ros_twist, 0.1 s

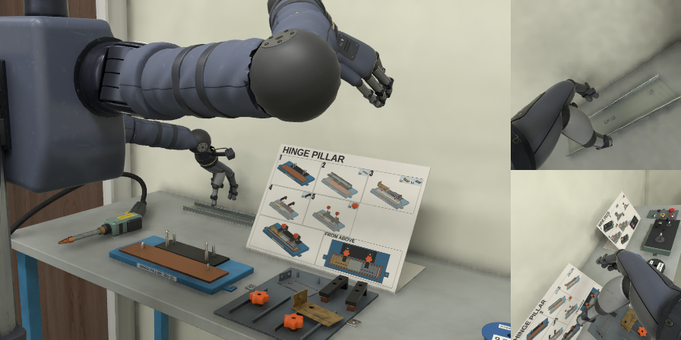R 434 -373 469, 70 43 -57, 39 -90 -21, 96, tips 15 -12 123, 21 106 124, 4 106 125, -13 107 122, -28 104 102. L 745 245 50, 0 0 -100, -99 -12 0, 77, tips 15 0 125, 24 -92 126, 6 -93 125, -10 -40 66, -21 -39 60. Base. Camera -451 -894 535, 74 63 -23, 65 -76 3

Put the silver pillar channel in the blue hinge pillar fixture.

right_twist: {linear: {x: 0.000, y: 0.000, z: 0.000}, angular: {x: 0.00, y: 0.00, z: 0.00}}
right_gripper: {position: 0.096}
right_thumb: {thumb_x: 0.000, thumb_y: 0.000, thumb_z: 0.000}
right_index: {index_x: 0.000, index_y: 0.000, index_z: 0.000}
right_middle: {middle_x: 0.000, middle_y: 0.000, middle_z: 0.000}
right_ring: {ring_x: 0.000, ring_y: 0.000, ring_z: 0.000}
right_little: {little_x: 0.000, little_y: 0.000, little_z: 0.000}
left_twist: {linear: {x: 0.002, y: 0.004, z: -0.057}, angular: {x: 0.00, y: 0.00, z: 0.00}}
left_gripper: {position: 0.077}
left_thumb: {thumb_x: 0.000, thumb_y: 0.000, thumb_z: 0.000}
left_index: {index_x: 0.000, index_y: 0.000, index_z: 0.000}
left_middle: {middle_x: 0.000, middle_y: 0.000, middle_z: 0.000}
left_ring: {ring_x: 0.000, ring_y: 0.000, ring_z: 0.000}
left_little: {little_x: 0.000, little_y: 0.000, little_z: 0.000}
cmd_vel: {linear: {x: 0.000, y: 0.000}, angular: {z: 0.00}}
